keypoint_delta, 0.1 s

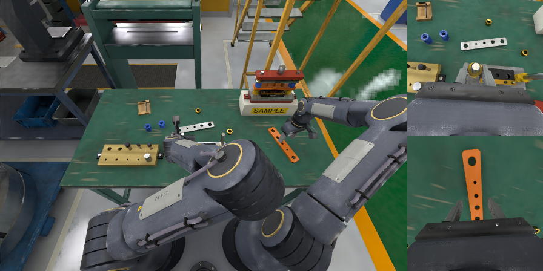R 407 705 457, -1 100 0, -93 -1 -37, 60. L -89 628 407, 0 75 67, 100 0 0, 30. Base. Head 0 56. Camera 764, 0 83 56, 100 0 0

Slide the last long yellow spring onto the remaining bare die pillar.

R500500500 L499539500471500499531500499 B500500500
